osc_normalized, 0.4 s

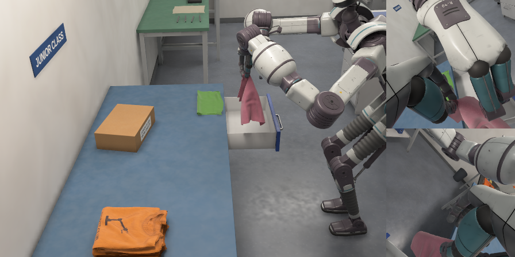R 573 164 1083, 17 5 -98, -15 99 3, 46, tips 22 25 153, 30 91 154, 5 91 154. L 652 175 1086, 0 0 -100, -14 99 0, 0, tips 21 -51 151, 29 -68 154, 6 -65 152. Base. Camera 835 2038 1892, 4 -86 -51, -100 -2 -4

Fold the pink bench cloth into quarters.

[-0.066, -0.029, 0.036, 0.007, -0.027, -0.028, 0.23, 0.000, 0.000, 0.000, 0.000, 0.000, 0.000, 0.000, 0.000, 0.000, 0.002, 0.007, 0.019, -0.014, 0.000, 0.021, 1.00, 0.000, 0.000, 0.000, 0.000, 0.000, 0.000, 0.000, 0.000, 0.000, 0.000, 0.000, 0.000]
